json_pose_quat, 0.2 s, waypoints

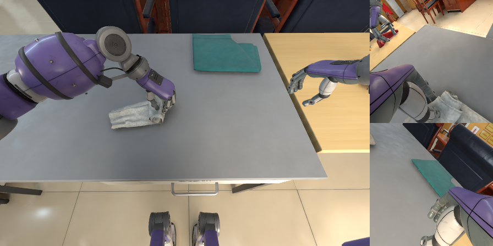R 467 -342 852, 0 -1 -100, 91 41 -1, 37, tips 15 21 124, 21 72 125, 4 73 125, -12 72 121. L 467 76 790, 1 8 -100, 18 98 8, 10, tips 14 -30 125, 21 -56 127, 4 -55 126, -13 -55 122. Base. Head 0 60. Camera 180 0 1190, 50 0 -87, 0 -100 0
{"right": {"position": [0.467, -0.342, 0.852], "rotation": [0.001, 0.543, 0.840, -0.004], "gripper": 0.037, "thumb": [0.015, 0.021, 0.124], "index": [0.021, 0.072, 0.125], "middle": [0.004, 0.073, 0.125], "ring": [-0.012, 0.072, 0.121]}, "left": {"position": [0.467, 0.076, 0.790], "rotation": [0.003, 0.090, 0.995, 0.042], "gripper": 0.010, "thumb": [0.014, -0.030, 0.125], "index": [0.021, -0.056, 0.127], "middle": [0.004, -0.055, 0.126], "ring": [-0.013, -0.055, 0.122]}, "base": [0.000, 0.000, 0.000], "head": [-0.001, 1.049]}

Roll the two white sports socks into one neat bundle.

{"right": {"thumb": [0.015, 0.020, 0.124], "index": [0.021, 0.073, 0.125]}, "left": {"position": [0.468, 0.078, 0.790], "rotation": [0.001, 0.090, 0.996, 0.020], "gripper": 0.000, "thumb": [0.015, -0.033, 0.124], "index": [0.021, -0.047, 0.125], "middle": [0.004, -0.048, 0.125], "ring": [-0.013, -0.049, 0.122]}, "head": [-0.001, 1.047]}
